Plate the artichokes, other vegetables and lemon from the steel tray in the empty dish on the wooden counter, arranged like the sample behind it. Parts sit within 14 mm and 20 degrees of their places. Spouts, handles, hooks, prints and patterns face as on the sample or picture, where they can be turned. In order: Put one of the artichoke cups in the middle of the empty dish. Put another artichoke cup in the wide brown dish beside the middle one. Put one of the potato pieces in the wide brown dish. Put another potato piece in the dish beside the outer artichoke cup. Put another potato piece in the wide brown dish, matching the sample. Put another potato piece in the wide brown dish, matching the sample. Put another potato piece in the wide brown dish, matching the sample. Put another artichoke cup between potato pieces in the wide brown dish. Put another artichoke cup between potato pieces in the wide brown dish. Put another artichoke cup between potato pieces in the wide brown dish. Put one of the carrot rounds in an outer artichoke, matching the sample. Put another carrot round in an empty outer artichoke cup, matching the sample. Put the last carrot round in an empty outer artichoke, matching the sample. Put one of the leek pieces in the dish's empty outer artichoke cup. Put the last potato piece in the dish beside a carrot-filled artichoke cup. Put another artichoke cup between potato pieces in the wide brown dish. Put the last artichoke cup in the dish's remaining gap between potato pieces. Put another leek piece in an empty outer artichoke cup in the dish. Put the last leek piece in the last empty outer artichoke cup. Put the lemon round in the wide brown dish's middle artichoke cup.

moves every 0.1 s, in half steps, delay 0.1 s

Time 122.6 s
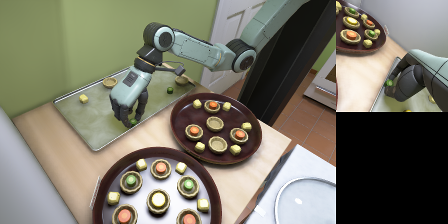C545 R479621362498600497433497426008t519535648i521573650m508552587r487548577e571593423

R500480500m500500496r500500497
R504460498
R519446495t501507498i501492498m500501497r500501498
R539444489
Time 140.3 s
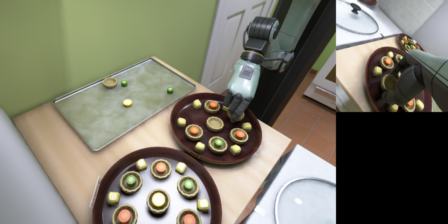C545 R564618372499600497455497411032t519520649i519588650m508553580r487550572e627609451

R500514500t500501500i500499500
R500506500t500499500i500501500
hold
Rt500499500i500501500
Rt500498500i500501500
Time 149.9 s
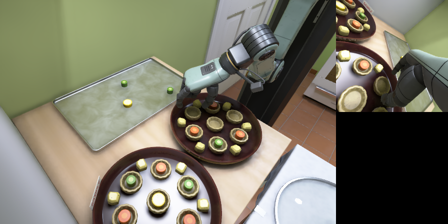C545 R527612377495599515401497489042t519514649i519598650m508552589r487548579e606606427

R461474566492474497500t500508500i500492500
R459488569491474498500t500510500i500490500
R460498568491474498500t500504500i500494500
R463502567492474497500t500503500i500495500
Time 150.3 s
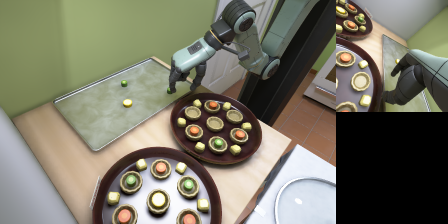C545 R519607391495600508405498469028t519523649i519589650m508552589r487548579e603607433

R464506563491474498500t500503500
R466510557491474498500t500502499i500496499
R477514540494478498500t500501500i500499500
R487516523494482498500t500501500i500498500
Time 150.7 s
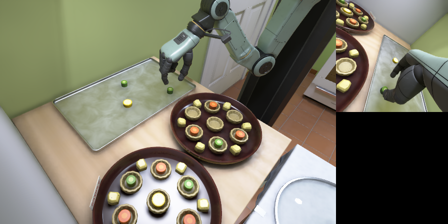C545 R511608404496600500413497451024t519526649i520585650m508552589r487548579e601607439

R494512511t500505499i500495499m500500498r500501498
Rt500501500i500499500m500500501r500500501
Ri500501500m500500501r500500501
hold
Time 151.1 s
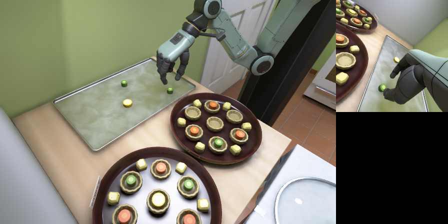C545 R510610406497600498416496446020t519528648i520583650m508552589r487548579e601607441

R498504499
R498524499
R501542498
R503542500
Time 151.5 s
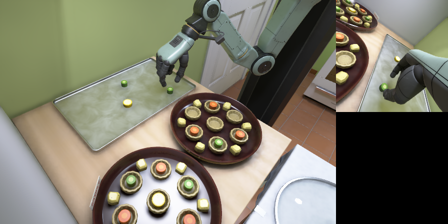C545 R510614405497600498416497446022t519527649i520585650m508552590r487548580e602607441

R500534500t500502500i500498500
R500522500t500505500i500496500
R500512500t500505500i500496500
R500504500t500505500i500495500
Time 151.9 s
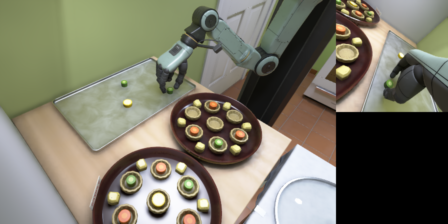C545 R510621405497600498416497446017t519531649i520582650m508552590r487548580e607608442

Rt500504500i501495500
Rt500504500i501495500
R500500500500498500500t500504500i501495500
Rt500504500i500495500
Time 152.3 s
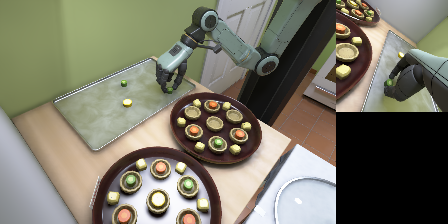C545 R510621405497600498416496446011t520535649i521577650m508552590r487548580e607608442

Rt500500499i500499500
Rt500504499i500496499m500500498r500500498
Rm500499496r500500496
R500494500t500506499i500495499
